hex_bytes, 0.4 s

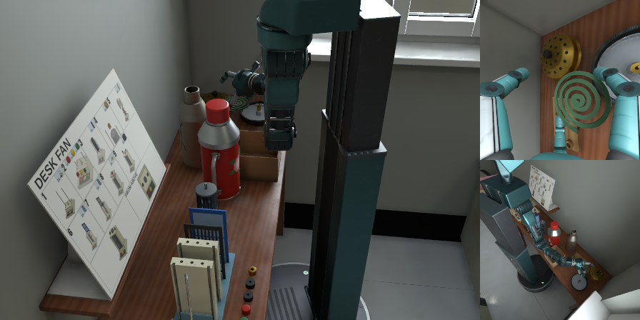R -57 979 1708, -48 71 52, 48 71 -52, 118, tips 0 -64 153, 59 34 153, -60 35 153. Base. Camera 1094, -2 60 80, 100 3 0

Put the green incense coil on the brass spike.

BAC8BA76F7F28F58EC4E6800800800800800800800800800800800800
